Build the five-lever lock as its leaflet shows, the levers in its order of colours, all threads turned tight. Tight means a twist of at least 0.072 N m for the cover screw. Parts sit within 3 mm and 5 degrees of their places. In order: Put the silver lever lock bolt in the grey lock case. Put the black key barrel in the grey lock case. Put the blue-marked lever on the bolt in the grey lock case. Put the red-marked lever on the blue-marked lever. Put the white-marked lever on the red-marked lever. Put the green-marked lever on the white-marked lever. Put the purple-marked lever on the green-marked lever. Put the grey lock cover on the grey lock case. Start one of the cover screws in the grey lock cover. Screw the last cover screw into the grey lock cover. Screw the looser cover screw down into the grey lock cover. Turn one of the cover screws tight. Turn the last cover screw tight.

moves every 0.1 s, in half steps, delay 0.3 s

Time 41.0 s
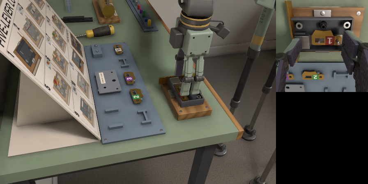C540 R524602389495600499524500403066e536554481

R431502597497498529500e533506603
R431506597498498521500e533516592
R433510598498500510500e533522581
R434514596e532524570
R434516596501500503500e530526562
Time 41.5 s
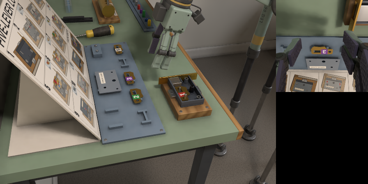C540 R506601414468595494525502403066e544555508

R442518586502498501500e525524549
R453522571e519522536
R466520551
R480516528
R491508511
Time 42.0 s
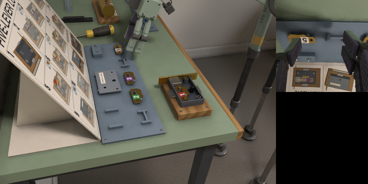C540 R490605438466594493526502403066e551562523

hold
hold
hold
R494506500503500482500
R490512498507500464500
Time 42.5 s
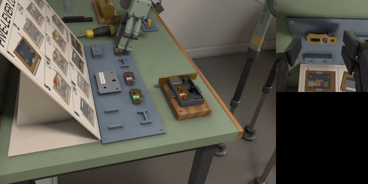C540 R486607443466594493526502403066e552564525

R489516495508500456500
R493516497507500457500
R494516498506500470500
R498514499504502484500e487500475
R499510502e495500491
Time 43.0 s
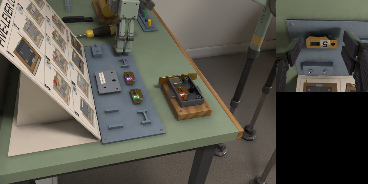C540 R484610443494600498526500403066e544565513

R499504502500500500460e500498500
R500504500500500500460
R500502500500500500460
hold
hold
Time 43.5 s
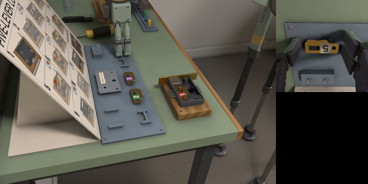C540 R483613443502600500525499403066e542565510

hold
hold
R500500500500500500460
R500500500500500500490
R500500500500500500490
